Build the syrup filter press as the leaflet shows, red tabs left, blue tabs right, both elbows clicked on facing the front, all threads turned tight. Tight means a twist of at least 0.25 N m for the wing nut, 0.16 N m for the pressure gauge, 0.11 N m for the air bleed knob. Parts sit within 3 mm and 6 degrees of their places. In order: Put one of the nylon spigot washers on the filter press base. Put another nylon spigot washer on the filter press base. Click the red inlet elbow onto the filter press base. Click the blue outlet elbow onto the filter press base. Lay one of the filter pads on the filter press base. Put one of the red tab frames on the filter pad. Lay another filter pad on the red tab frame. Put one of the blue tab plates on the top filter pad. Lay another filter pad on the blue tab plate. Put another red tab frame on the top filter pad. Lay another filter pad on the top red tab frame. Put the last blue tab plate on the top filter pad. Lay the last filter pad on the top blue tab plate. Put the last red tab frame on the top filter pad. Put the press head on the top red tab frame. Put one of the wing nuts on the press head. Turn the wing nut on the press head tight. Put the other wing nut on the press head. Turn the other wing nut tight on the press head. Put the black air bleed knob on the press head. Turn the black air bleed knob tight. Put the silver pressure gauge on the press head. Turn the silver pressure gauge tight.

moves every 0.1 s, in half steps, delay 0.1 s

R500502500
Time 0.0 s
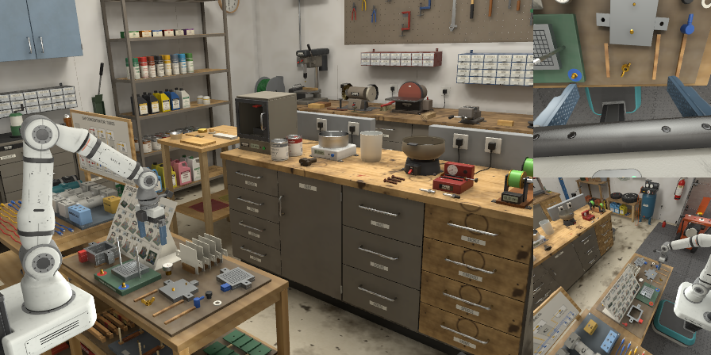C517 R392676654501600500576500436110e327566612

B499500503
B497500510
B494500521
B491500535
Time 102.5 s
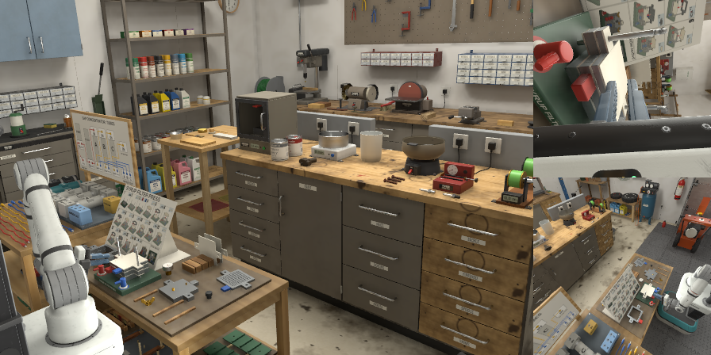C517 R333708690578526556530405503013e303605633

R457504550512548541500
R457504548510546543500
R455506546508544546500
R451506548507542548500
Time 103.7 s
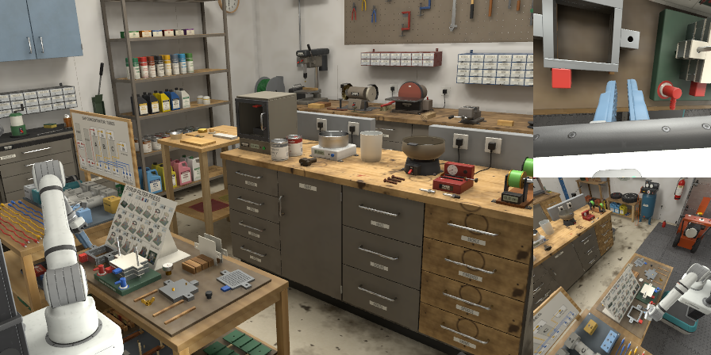C517 R302709721537593504578472444013e313610643

R438504559502526557500
R452520544500520543500
R471538526497512528500
R487534510496506512500
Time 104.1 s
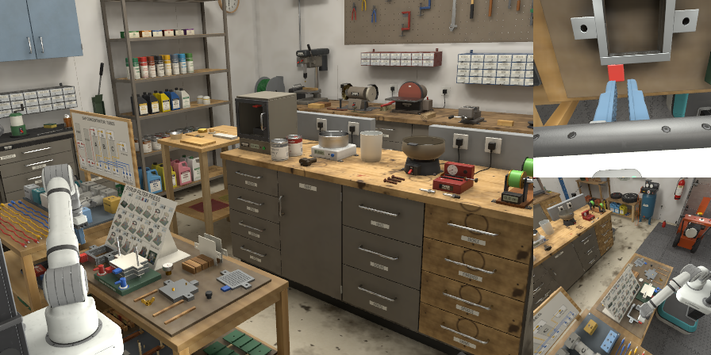C517 R291711732504600503573499431013e317615649

hold
hold
hold
hold
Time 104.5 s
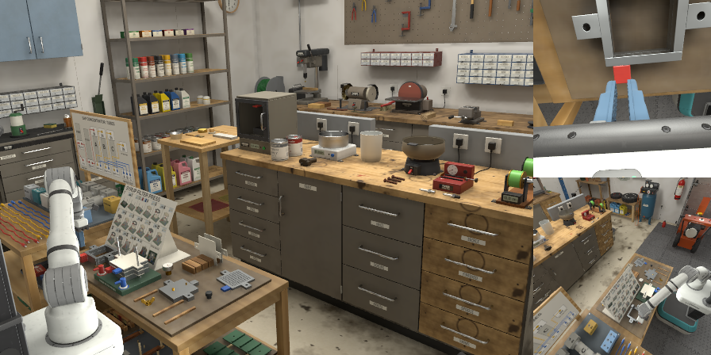C517 R290714732500600501572501430013e318618652

hold
R501512498500500500525
R501522498
R500532500
R500532500
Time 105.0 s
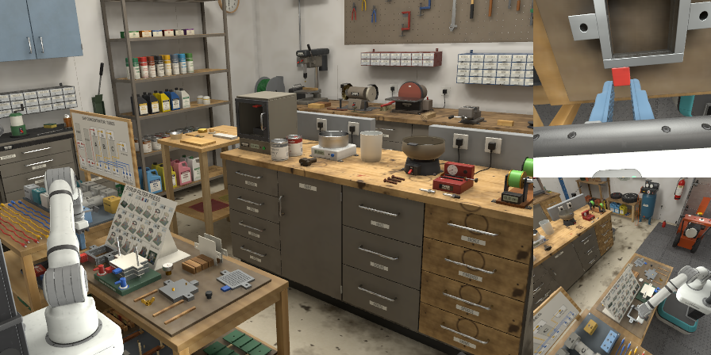C517 R291717732500600501572500430029e317619653

R500538500
R500540500
R500542500
R500534500
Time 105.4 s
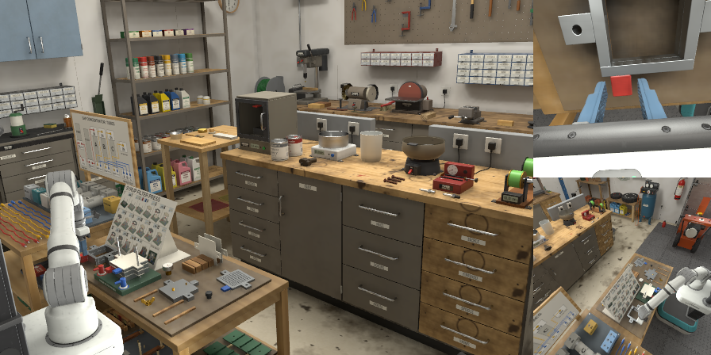C517 R290724732500600501572500430038e317622654

R500520500
R500508500
hold
hold
hold
